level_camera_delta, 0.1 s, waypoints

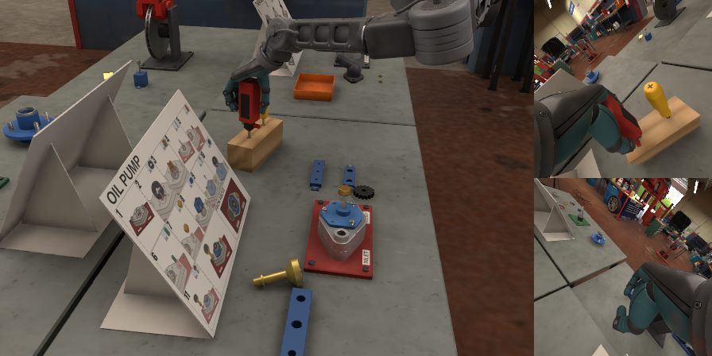R -62 267 1734, -1 100 0, -98 -1 -21, 13, tips 17 27 107, 17 67 108, 6 43 74, -10 41 66. L -37 498 1175, 0 100 0, 88 0 -48, 50, tips 15 -14 124, 21 -79 125, 4 -80 125, -12 -81 121. Base. Camera 655, 0 52 86, 100 -1 0

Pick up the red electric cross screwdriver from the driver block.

R500500500 L500500500500500500492t500496500i500505500m500505500r500505500
